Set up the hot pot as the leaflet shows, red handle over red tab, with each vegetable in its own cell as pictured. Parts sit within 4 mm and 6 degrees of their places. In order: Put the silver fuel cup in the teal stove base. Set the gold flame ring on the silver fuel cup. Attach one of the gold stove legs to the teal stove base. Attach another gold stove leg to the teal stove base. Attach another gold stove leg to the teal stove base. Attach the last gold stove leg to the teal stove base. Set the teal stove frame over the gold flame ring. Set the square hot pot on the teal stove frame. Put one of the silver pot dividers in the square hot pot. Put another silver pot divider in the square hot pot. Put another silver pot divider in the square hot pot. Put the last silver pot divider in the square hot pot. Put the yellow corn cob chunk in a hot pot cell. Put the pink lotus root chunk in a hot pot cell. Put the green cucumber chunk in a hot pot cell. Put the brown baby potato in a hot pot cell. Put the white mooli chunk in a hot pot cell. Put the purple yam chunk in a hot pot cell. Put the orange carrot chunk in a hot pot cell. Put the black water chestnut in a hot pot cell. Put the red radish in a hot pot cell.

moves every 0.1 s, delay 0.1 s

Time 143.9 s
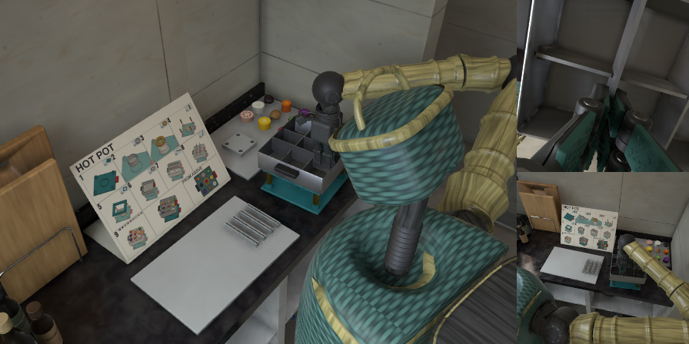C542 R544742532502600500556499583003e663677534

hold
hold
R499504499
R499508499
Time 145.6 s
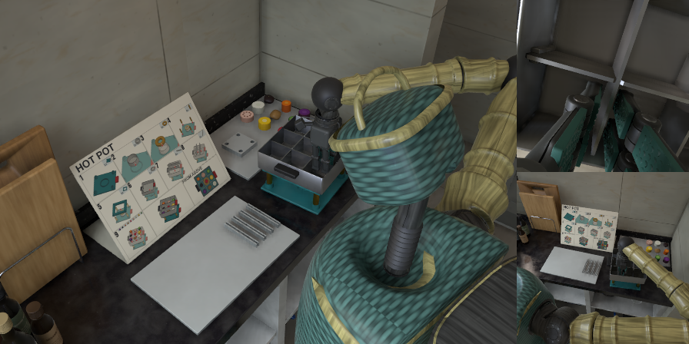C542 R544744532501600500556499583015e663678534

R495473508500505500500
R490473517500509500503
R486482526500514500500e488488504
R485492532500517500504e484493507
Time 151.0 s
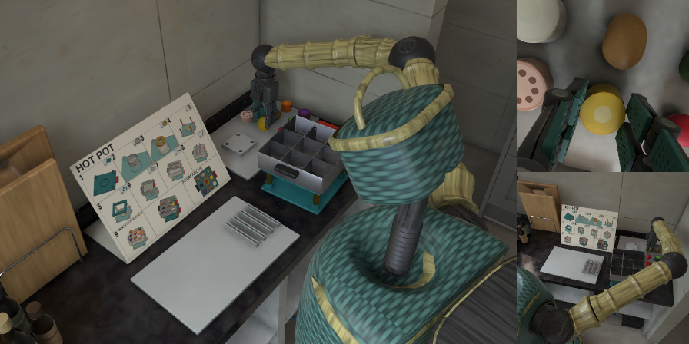C542 R504771619500600500579501438039e598676553

hold
hold
R500490499e502499500
R500478499e505494498
R501465498e506486496
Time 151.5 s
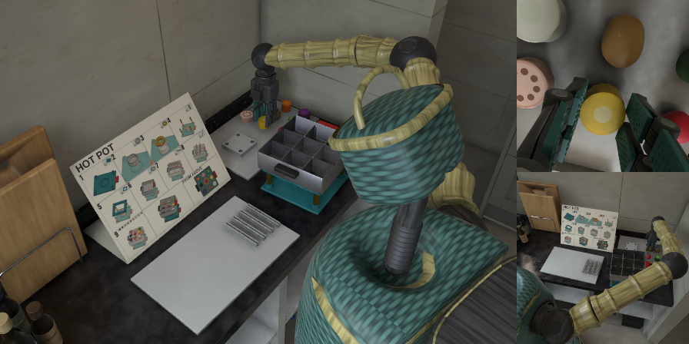C542 R504768619500600500579501438039e599676553

R502456495e507481494
R505451491e513478492
R509451487e516478492
R513454482e521479491
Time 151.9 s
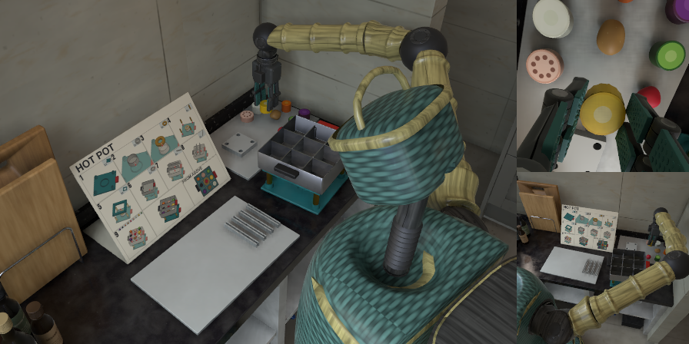C542 R506749617499600501579501438039e603668551

R517459476499499499500e527481490
R521466469e534484489
R525473464500499499500e539488488
R528482460499498499500e543493487
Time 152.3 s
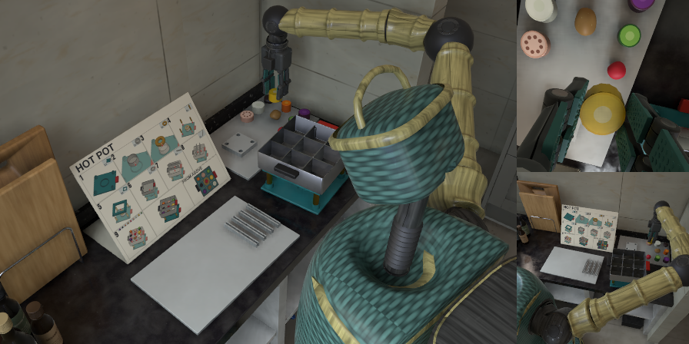C542 R515731603500600501580501440039e620659545

R529489458e543498488
R529495458499499499500e542502488
R530499457499498499500e542506488
R530500457e541509488
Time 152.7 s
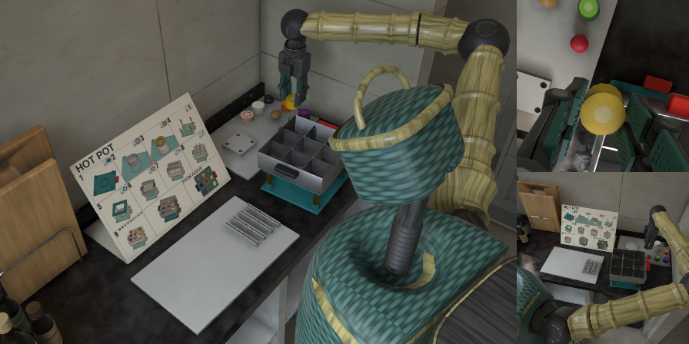C542 R528728585500600501581501442039e640659539

R530501457499499500500e540513488
R529504458499498499500e538515488
R527507462e533516489
R519513472
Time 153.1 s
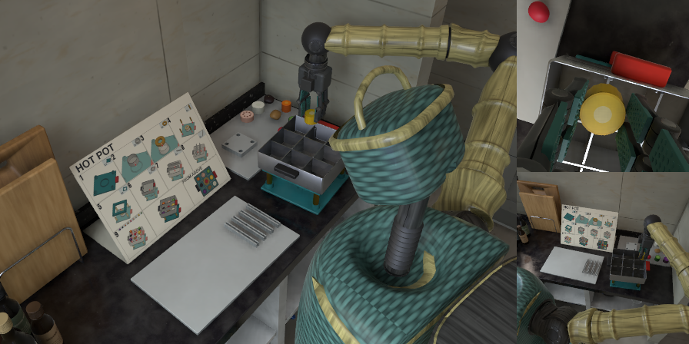C542 R540729569500600501582501443039e653664535

R511518483
R505518492
R501514497499499500500
R500507499
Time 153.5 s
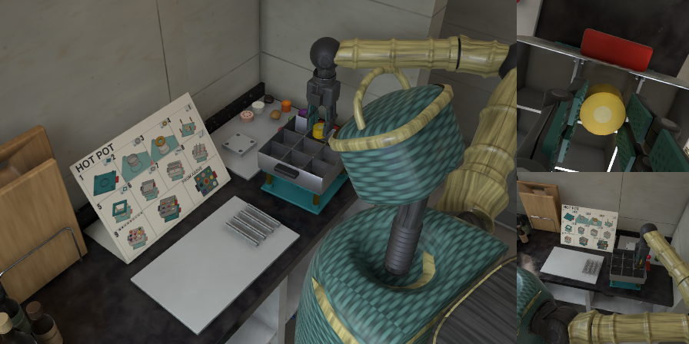C542 R544736563500600500583500444039e660669533

hold
hold
R499504501
R499509503500501500500
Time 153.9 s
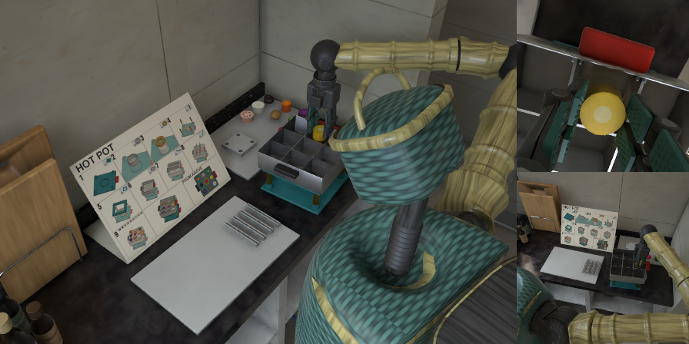C542 R544737563500600500583500444039e660670533

R499510503
R499508500
R500504499
hold
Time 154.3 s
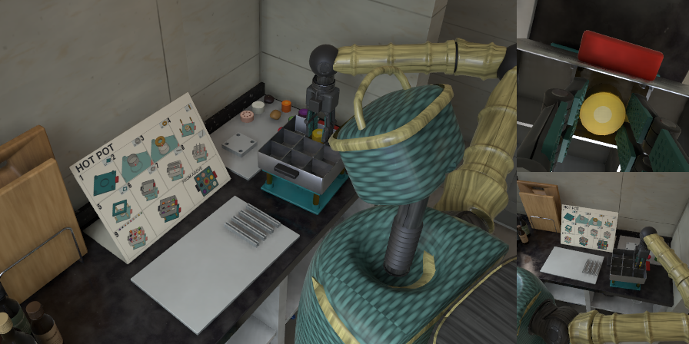C542 R544741564500600500582500443039e660670534

hold
hold
R499499499500500500510
R499499499500500500503
hold
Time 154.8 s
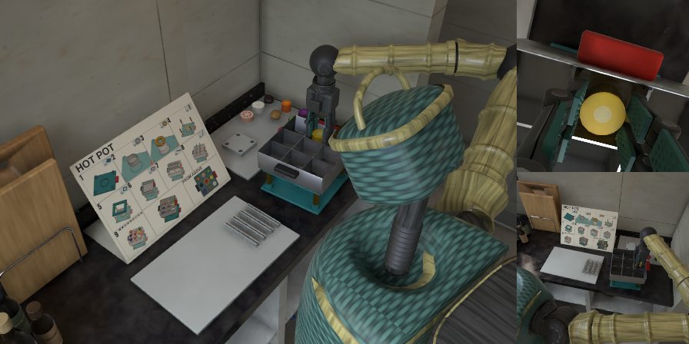C542 R544741564500600500582500443044e660670534

hold
hold
hold
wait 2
R500490500
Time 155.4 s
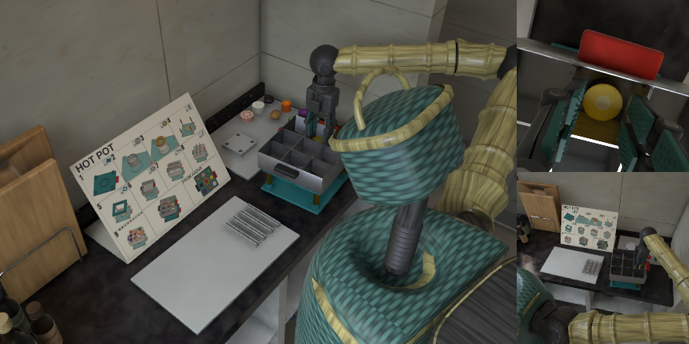C542 R544741564500600500582500443043e660670534

R498480502501500500503e499496499
R487478515e485488504
R475482529500501500503e469479509
R466490538e459479513
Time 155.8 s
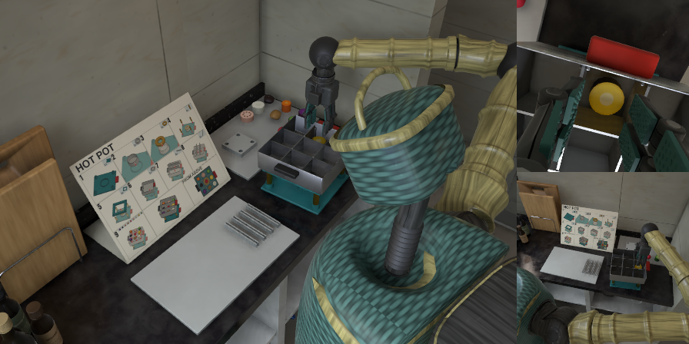C542 R542734566500600501582501443046e657668534

R466497540500501500500e456485514
R466499542500501500500e454488514
R464499542501501500505e454491513
R464500542501502500500e454494512
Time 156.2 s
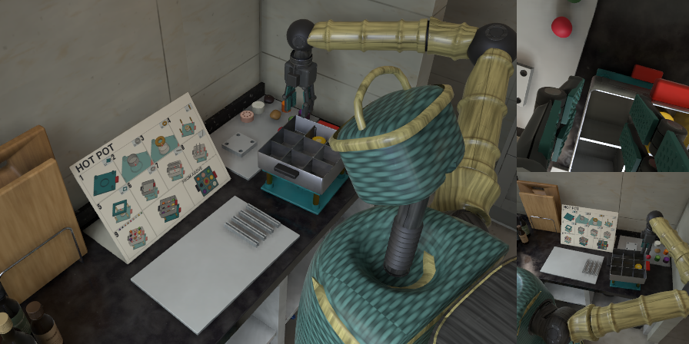C542 R527732584500600499581499442047e638660540

R464501542e451498512
R464502542e451501511
R464505541501501501506e451505510
R465510541e450510510
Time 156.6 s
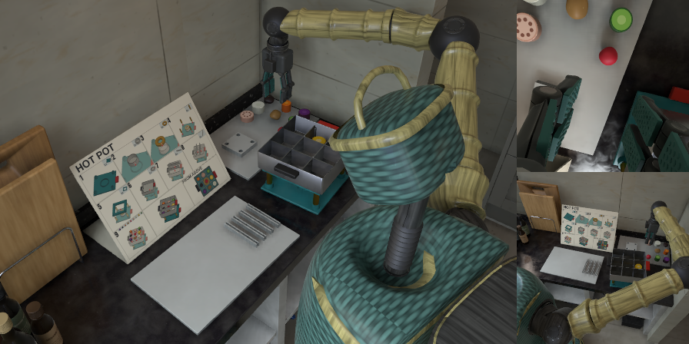C542 R511732603501600499580499441052e616659546

R466515540502501500500e449515509
R469523538502502500503e451519508
R473530535e455524507
R478537528e463527506
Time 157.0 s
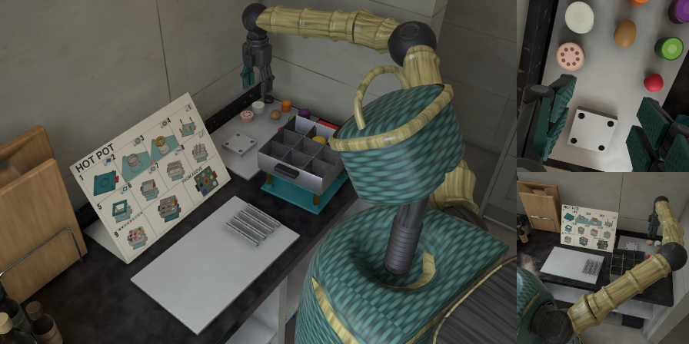C542 R497739621501600499579499439061e592665550

R483542521e471527505
R489540513501501501500e482523504
R495534506e491518504
R498525502e497512502
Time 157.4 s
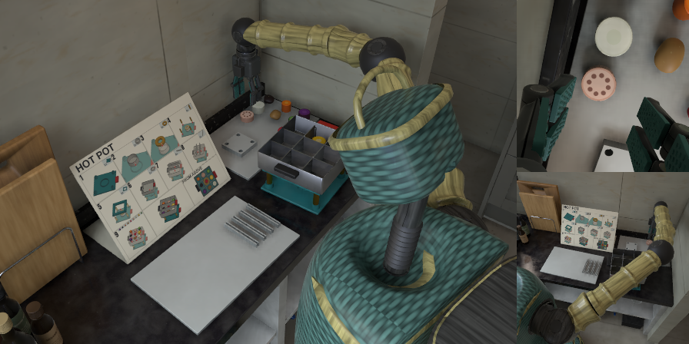C542 R489756631500600499579499438061e578677552

R499516501e499507501
R500507500501500500500e501504501
hold
R501499500
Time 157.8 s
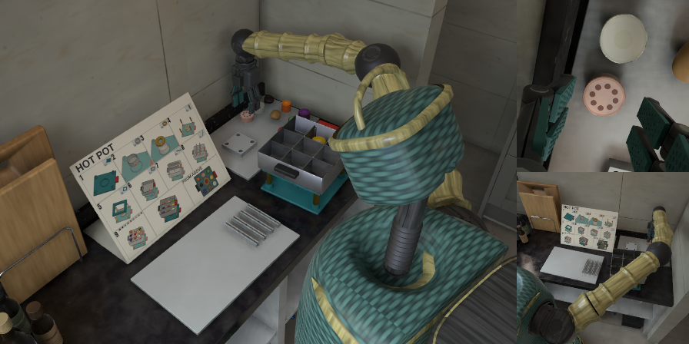C542 R488764631500600500578500438061e577681553

hold
hold
hold
R501499499
hold
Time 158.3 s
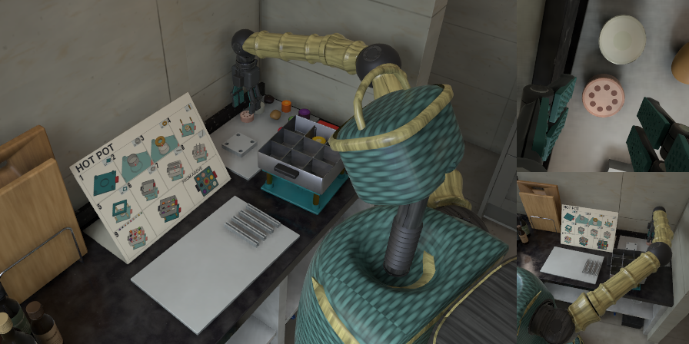C542 R489764631500600500578500438061e577681553

hold
hold
R499506500
R499512501
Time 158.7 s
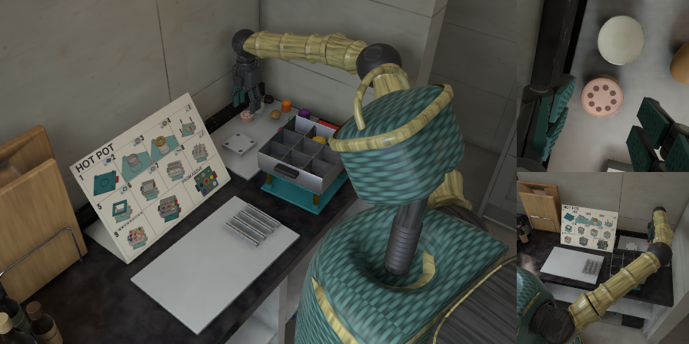C542 R489764631500600500578500438061e577681553

R499516501
R500516500
R500513499
R500509499
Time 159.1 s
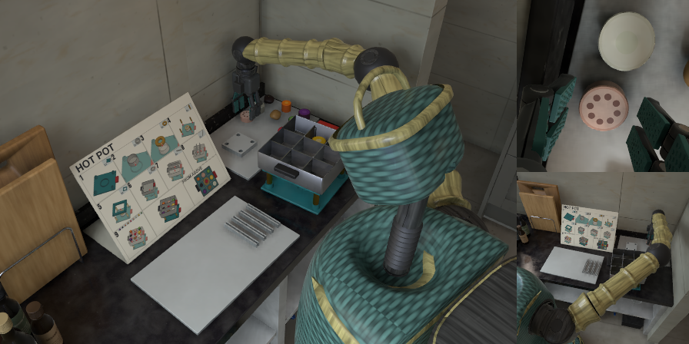C542 R489771632500600500578500438061e576684554

hold
hold
R500499500500500500460
R500499500500500500460
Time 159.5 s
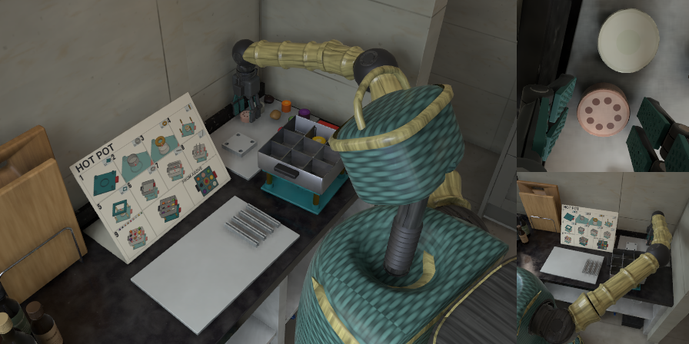C542 R489773632500600500578500438061e576685554

R500500499500500500460
R500499499500500500460
R500500499500500500490
R499500500500500500490
R500500500500500500490
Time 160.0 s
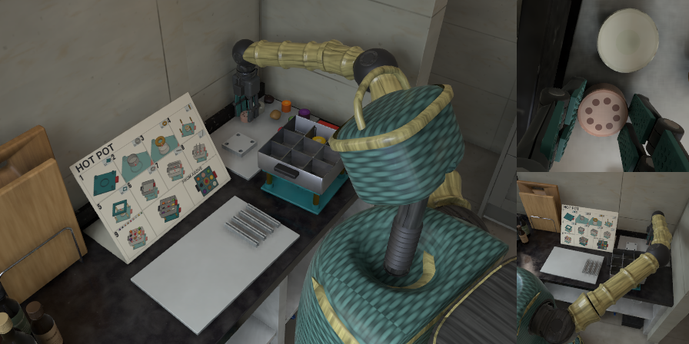C542 R489773631500600500578500438043e576685554

hold
hold
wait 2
R500489499
R500477499e505490498
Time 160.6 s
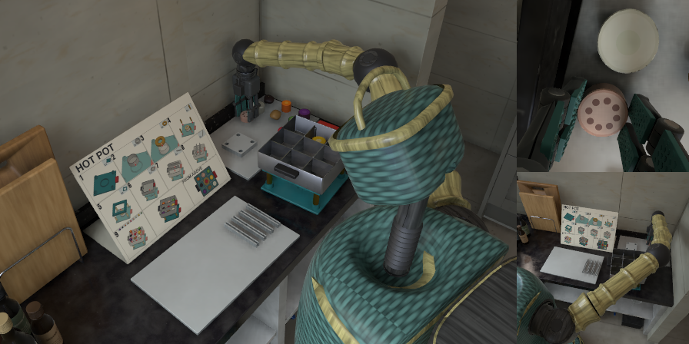C542 R489773632500600500578500438043e576685554

R501461497e506484498
R502453493e509477496
R504448487e514472495
R507449481500499499500e520470493
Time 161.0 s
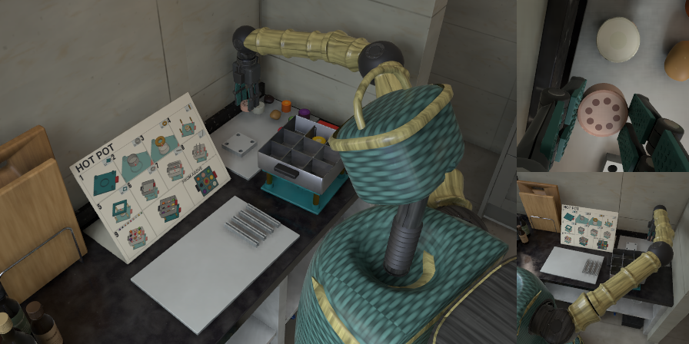C542 R489758630500600500578500438043e579677553

R511454474e527471493
R514460467499499500500e533472493
R517469460499499500500e538475492
R520476454499499499500e541479491
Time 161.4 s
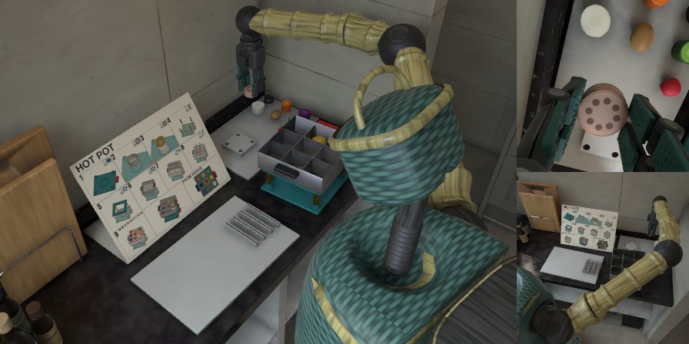C542 R494738620500600501579501439043e591664549

R522484451499498499500e542484491
R522491450e541487491
R522497450498499500500e539492492
R522499449e538495492
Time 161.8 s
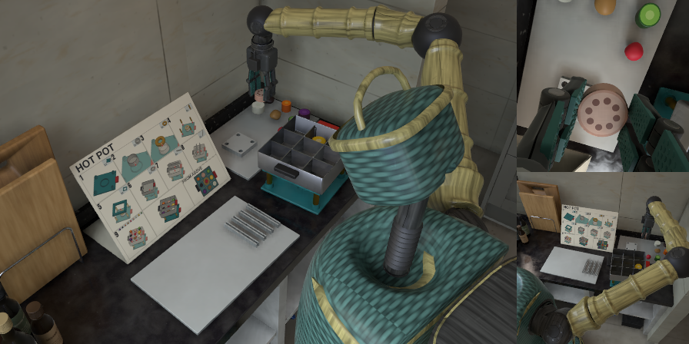C542 R504730596500600501581501441043e615655544

R523500449499498499500e536498492
R522500449499498499500e534499491
R521502450e532500491
R520504452498499499500e529503493
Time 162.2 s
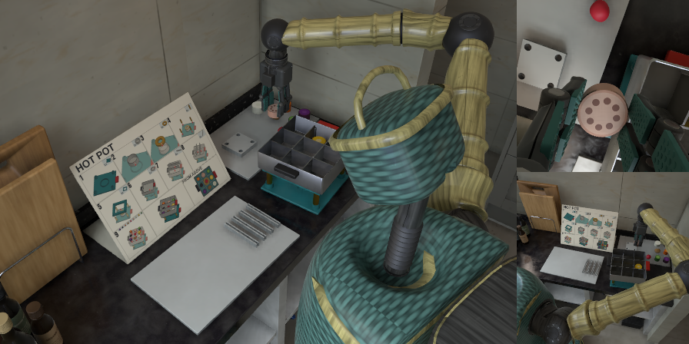C542 R512730577500600501582501442043e627655541

R517509461
R512513471499499500500
R506514484499499500500
R502513494
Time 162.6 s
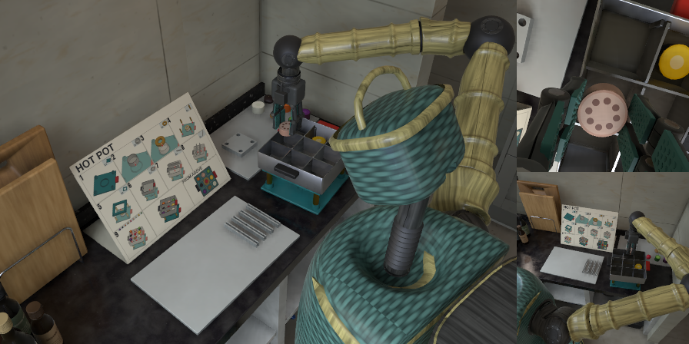C542 R520734559500600501583501444043e637656539

R500509499
hold
hold
hold
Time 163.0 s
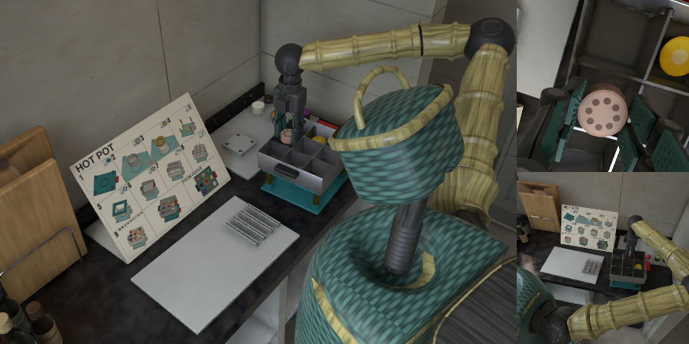C542 R520737559500600500583500444043e637657539

R499504500
R498508501501500501500
R498506500
R500501499
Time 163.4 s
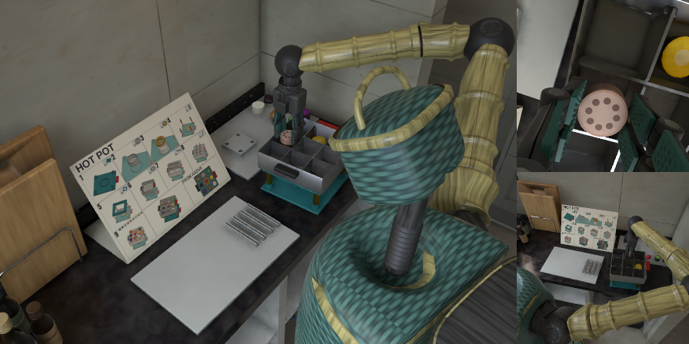C542 R520739559499600500583501444043e637657539

hold
hold
R500500500500500499510
R500500500500500499503
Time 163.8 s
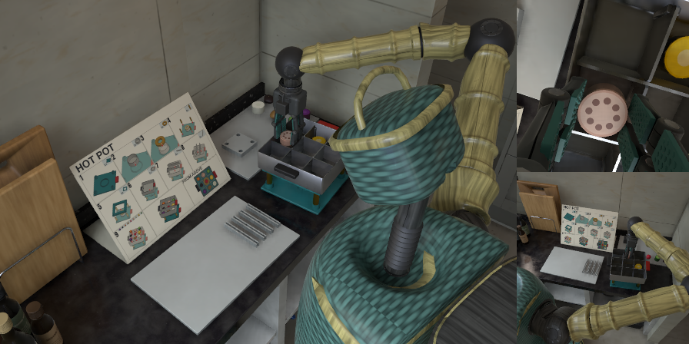C542 R520739559499600500583501444043e637657539

R499500499500500500500
R499501500
hold
hold
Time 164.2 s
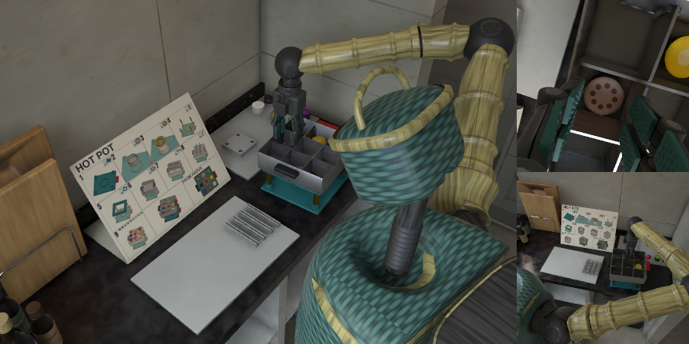C542 R520739559499600500583501444046e637657539

hold
hold
hold
R500490501e501501500
R501481506
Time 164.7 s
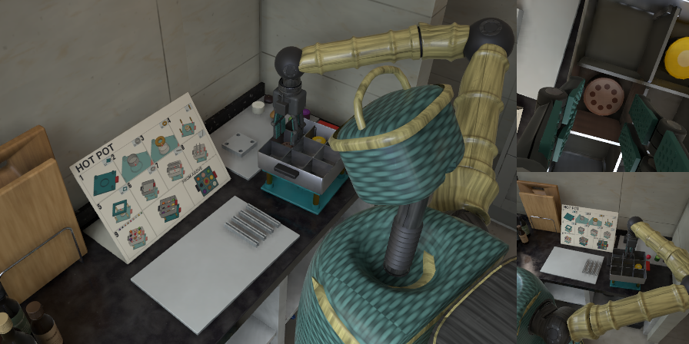C542 R520739559500600500583501444046e637657539

R503481522
R506487539500501500503
R507494550500502500500e498505503
R507498553500502500500e493507506
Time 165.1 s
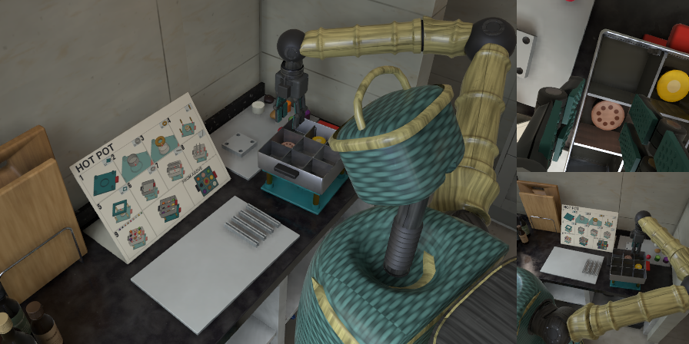C542 R522732571499600500582501443049e638657539

R507499553500502499500e490506506
R507501552501502499500e488505506
R507506551501502500500e487507507
R507512551501502500500e485509509
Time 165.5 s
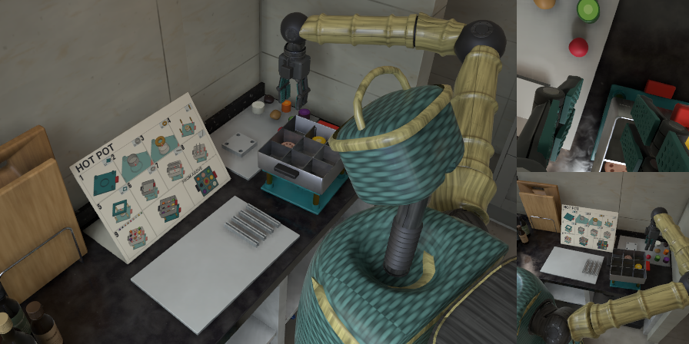C542 R526732595500600499580500440049e634660542

R506523547501502500500
R505532541
R504539531501501500500
R502543521e489519509
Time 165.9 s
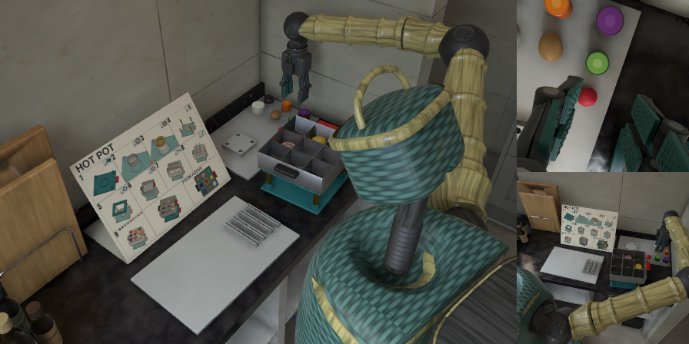C542 R529743615500600499579499439049e626665546

R501541512e493519508
R500534506e496515506
R500523502
R500515499
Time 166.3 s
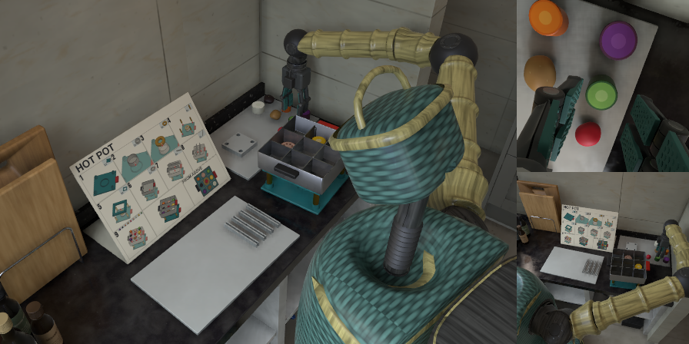C542 R530761620500600499579499438049e622673550

R499507499
hold
hold
hold
R500507499
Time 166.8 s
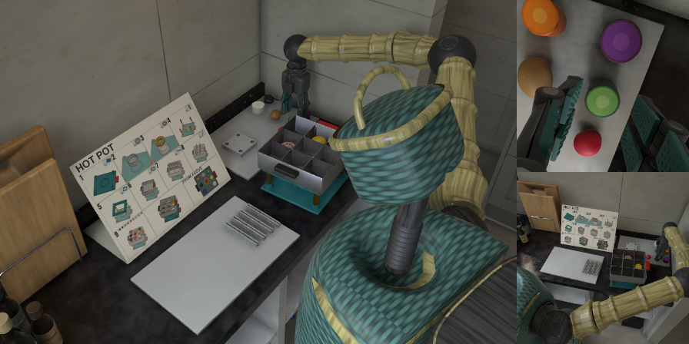C542 R529763620500600500579500438049e622673550

R499515500
R499516500
R500512500
R500505499
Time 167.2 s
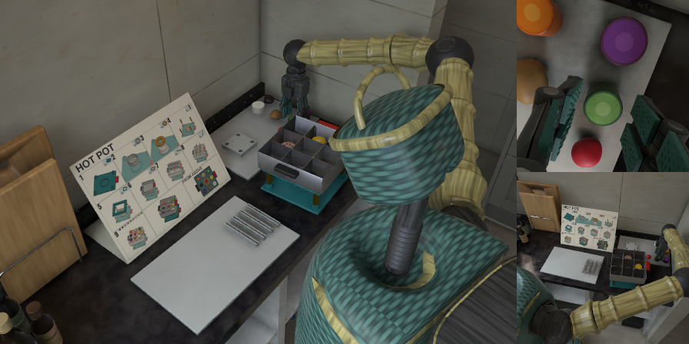C542 R529768620500600500579500438049e621675550

hold
hold
R500499499500501500460
R500499499500501500460
